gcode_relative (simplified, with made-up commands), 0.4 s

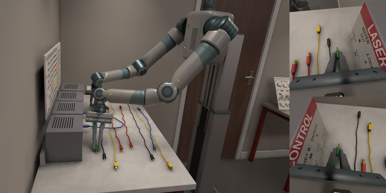R 686 -311 22, 8 -50 -86, -100 -1 -8, 14. L 685 299 22, 8 50 -86, 100 0 9, 14. Base. Camera 754 1286 598, -26 -92 -29, -96 24 11

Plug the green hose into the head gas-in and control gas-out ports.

T1 G91 G1 X-26.8 Y10.1 Z74.9 A-0.2 B3.4 C6.8 S0.0
T2 G91 G1 X-26.5 Y-9.8 Z76.3 A-0.2 B3.9 C-7.1 S0.4
